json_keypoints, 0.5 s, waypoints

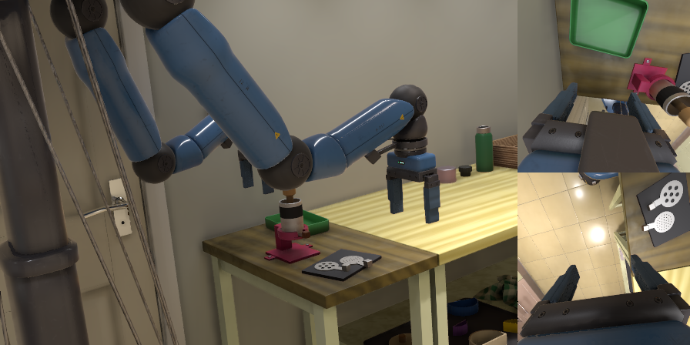R 596 -169 152, 0 0 -100, 0 100 0, 94. L 502 313 152, 0 0 -100, 0 -100 0, 94. Base. Camera -313 -1189 553, 47 86 -21, 86 -50 -10
{"right": {"points": [596.0, -168.8, 271.8, 595.8, -225.8, 151.8, 595.9, -111.8, 151.7]}, "left": {"points": [502.6, 312.8, 271.8, 502.5, 255.8, 151.8, 502.5, 369.8, 151.8]}, "base": [0.0, 0.0, 0.000]}

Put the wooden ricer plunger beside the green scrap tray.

{"right": {"points": [588.4, -136.0, 274.8, 556.0, -183.5, 155.0, 619.7, -89.0, 154.6]}, "left": {"points": [401.9, 193.2, 325.3, 456.6, 137.8, 222.4, 468.1, 232.1, 221.6]}, "base": [-0.3, -0.1, 0.000]}
